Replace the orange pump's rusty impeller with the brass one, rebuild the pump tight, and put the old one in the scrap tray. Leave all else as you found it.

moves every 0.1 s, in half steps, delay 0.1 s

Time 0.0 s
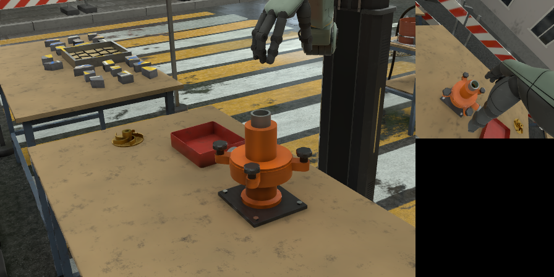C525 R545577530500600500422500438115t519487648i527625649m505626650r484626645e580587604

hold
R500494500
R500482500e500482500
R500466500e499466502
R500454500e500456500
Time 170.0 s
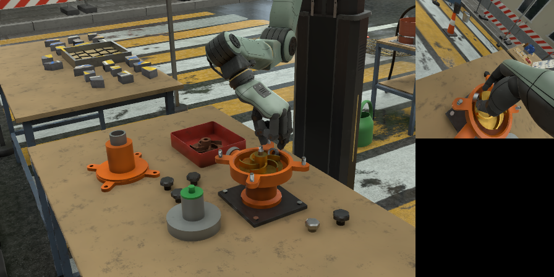C525 R535633524503600504578500437016t520532648i520581650m508553590r487549580e549592610

R502510501
R501510503
R501510503
R501508503
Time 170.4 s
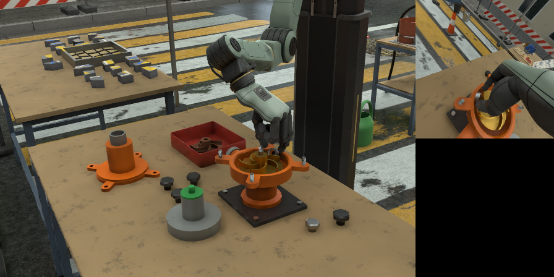C525 R535636524503600504578500437016t520532648i520581650m508553590r487549580e549592610

R502508501
R500510500
R500510500
R500510500
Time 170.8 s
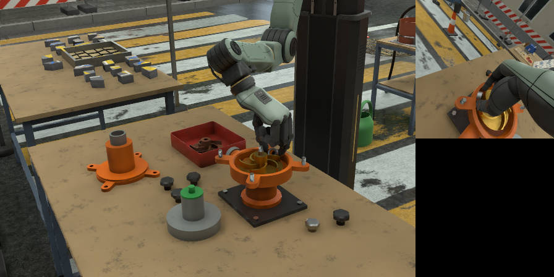C525 R535638524503600504578500437016t519532648i520581650m508553590r487549580e550593611

hold
Rt501499501
hold
Rt501498501
hold
R499502502496498494500i499501500
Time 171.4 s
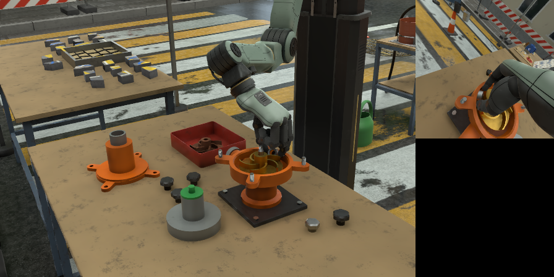C525 R535638524503600504578500437015t519532649i520581650m508553590r487549580e550593611

R497504501494494490500
R495506502492494489500t502498500
R496506503492496489500
R497502501495498493500
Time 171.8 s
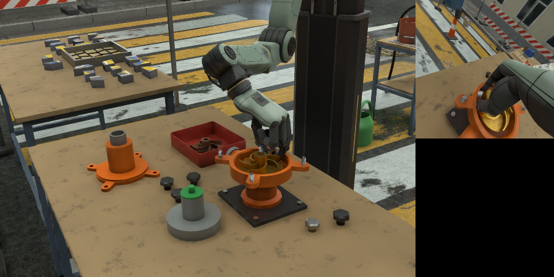C525 R535639524510600499580492440016t519532649i520581650m508553590r487549580e548592611

R500502500
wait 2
Rt502500500i500499500
Rt501504500i501496500
hold
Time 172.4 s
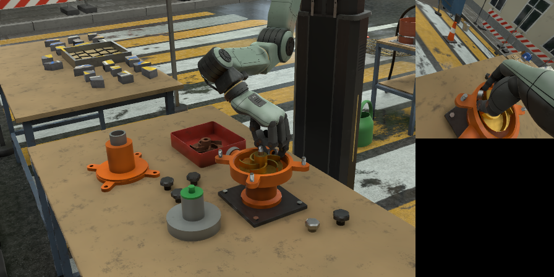C525 R535639524512599498580489441016t519531648i520581650m508553590r487549580e547592611

Rt500504500i500495500
Rt500504500i500496500
Rt501499500i499500500
Rt501503499i500496499m500500499r500500499
